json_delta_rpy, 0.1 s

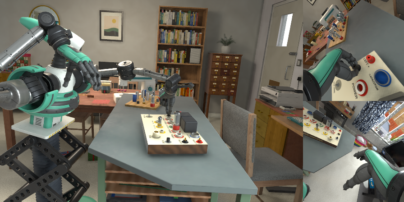R 342 -327 289, 1 0 -100, 100 0 1, 96, tips 15 -12 123, 21 106 124, 4 106 125, -13 107 122, -28 104 102. L 619 183 73, -1 -1 -100, 26 -97 1, 14, tips 15 -31 124, 24 -60 125, 7 -60 126, -10 -40 66, -22 -39 59. Base. Camera 683 -1038 433, -13 96 -24, 99 15 5

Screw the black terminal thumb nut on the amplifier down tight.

{"left": {"rotation": {"roll": 0.0, "pitch": -0.1, "yaw": -1.2}, "grip": 0.00, "thumb": {"thumb_x": 0.9, "thumb_y": -5.5, "thumb_z": -3.1}, "index": {"index_x": -0.1, "index_y": 3.7, "index_z": -1.1}, "middle": {"middle_x": -0.2, "middle_y": 2.7, "middle_z": -1.1}}}
